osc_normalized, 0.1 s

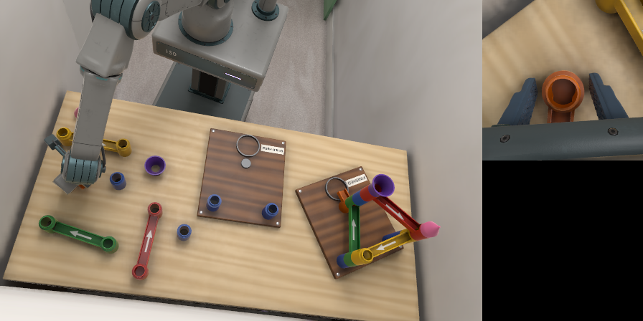R 598 -169 784, -12 -37 -92, -95 31 -1, 56. Base. Camera 818 200 1769, -40 4 -92, -30 94 17

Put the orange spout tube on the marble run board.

[0.000, 0.000, 0.000, 0.000, 0.000, 0.000, 0.41, 0.000, 0.000, 0.000]
